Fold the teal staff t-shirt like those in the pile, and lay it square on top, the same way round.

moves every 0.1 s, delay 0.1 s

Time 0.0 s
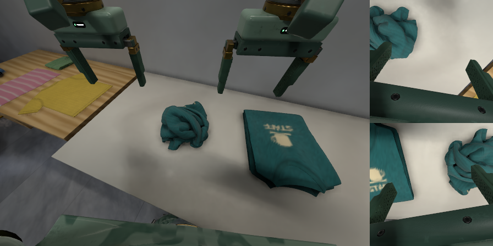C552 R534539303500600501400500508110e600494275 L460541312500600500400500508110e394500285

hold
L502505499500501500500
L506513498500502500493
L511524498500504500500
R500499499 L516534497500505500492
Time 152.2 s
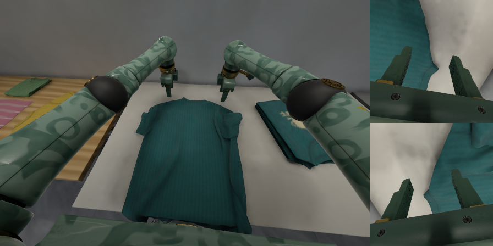C552 R547600376501599514492514401057e570543299 L482600382501599514508486599056e451547308

R500499500
hold
hold
R499499499500504500500 L501500499500496499500
R498499498501508501497 L501500498501492498500
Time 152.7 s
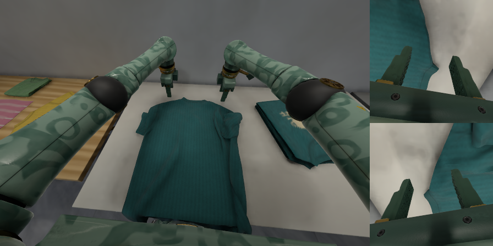C552 R547600376501599514492514401057e569543299 L482600382501599514508486599056e451547308

R497500498501512503500 L501500497501488497500
R497501498501515504500 L501500497501485497497
R497500498502516504500 L501500497501484496500
R498501498502517503500 L501501497501483496500
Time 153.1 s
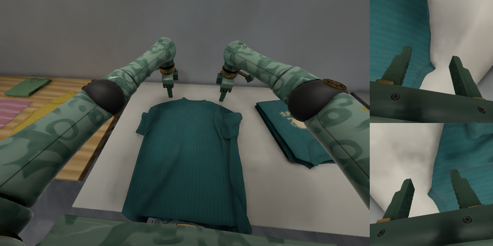C552 R546600375500599515475514404054e571544299 L483600381503599515491485598054e448550308

R498502498501517503500e505498499 L501502497500483496500
R497502498501517504497 L502503497500483496500
R497502499502517504497 L501502498501483496500
R498503499502516504500 L501502498501484496500
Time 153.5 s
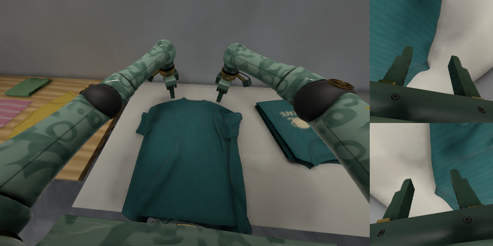C552 R545601375498598517450514414051e574543299 L483601380505599516465486593053e445553308

R498503499501516504500 L501504498501484496497
R498504499501517504500 L501504498501483496500
R498505499502517503500 L500504499501483496500
R499505499502516503500 L500505499501484496500
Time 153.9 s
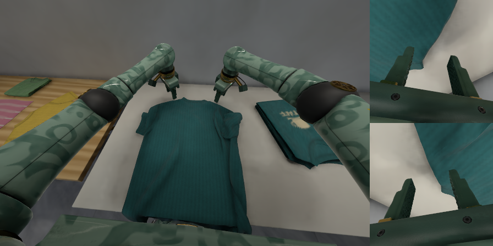C552 R544603375497598520430512430051e576544298 L484603380506598519442488581050e442556307

R499505499501516504500 L501506499501484496500
R500506499501517504497 L501506499501483496500
R499506499502517504500 L501506499501483496497
R499507499502517503500 L501507499501484496500
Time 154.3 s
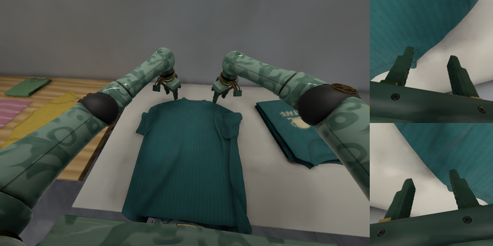C552 R543605375497597522414509450048e577546298 L484605380507597522423491563050e441559306

R499507500502517503500 L500507500501484496500
R499508500502516504500e501500500 L499508500501483496500
R500508500501516504500 L500509500501483496500
R500509500501516504500 L500509500501484497500
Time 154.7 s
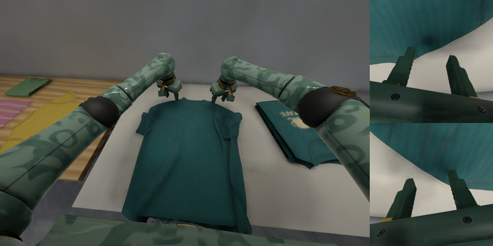C552 R543609375498597526404505474048e578547297 L484609380507597525409496542047e440561306

R499513499501513503500 L500513500501487497500
R499516500501509502500 L500516500501491498500
R500516500501504501500 L500516500
R501513500501501500500 L500512500500499499500
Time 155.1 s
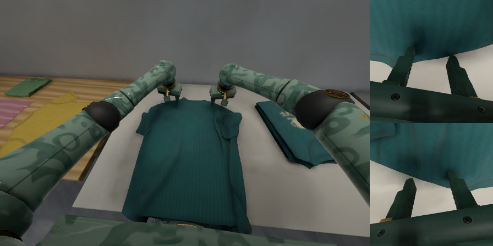C552 R543615375498596527400500493048e577549297 L484615380506596527403499523047e441564304

R501506499500500500497 L500507499
R501505499500500500508 L500502499500500500497
R501505500500500499500 L500502500
hold
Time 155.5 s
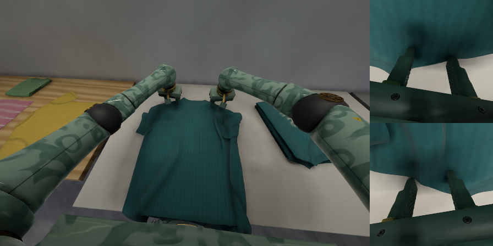C552 R543617376497596528400499494046e577551297 L484618380506596527402500522044e441566304

hold
hold
R501496498 L500495499
R500490497 L500490498500500500503
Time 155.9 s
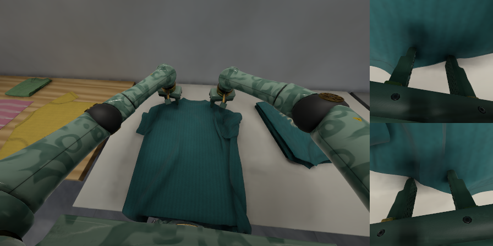C552 R543617375498596528400499494046e577551297 L484618380506596527402500522044e442565304

R499491496 L501492496
R498497493 L500498494
R498505494 L500506496
R500510498 L500509499
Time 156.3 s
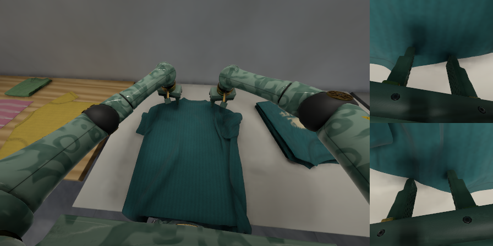C552 R542615373498596528400500494046e579549297 L484616379506596527402500522047e439566304

R500507500 L500506500
L499502499500500500497
hold
hold
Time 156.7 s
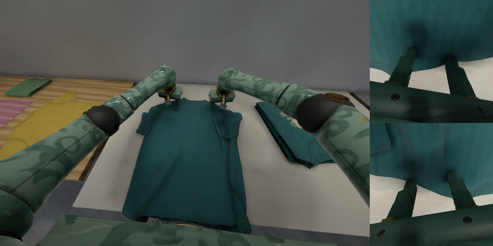C552 R542617373498596528400500494046e579551297 L484618379507596527402501522044e440567304

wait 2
R500502499500500500490 L500501500500500501490
R500502499500500500490 L500501500500500501490
R501502500499500500496 L499502500500500500497
hold
